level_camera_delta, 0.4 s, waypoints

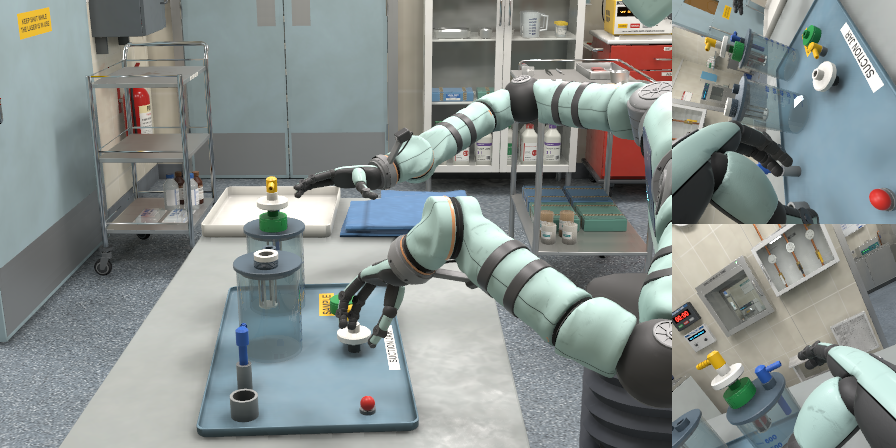R -15 439 1533, -34 24 -91, -94 0 35, 81, tips 13 -31 89, 18 110 90, 3 110 91. L 23 502 1107, -38 91 -17, 53 7 -85, 44, tips 13 -11 104, 18 -67 105, 3 -68 105. Base. Camera 620, -1 30 95, 100 2 0

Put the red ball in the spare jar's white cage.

R500500500t500500500i500500500 L511573486493497497501t499500500i500500500m500500500 B500500500
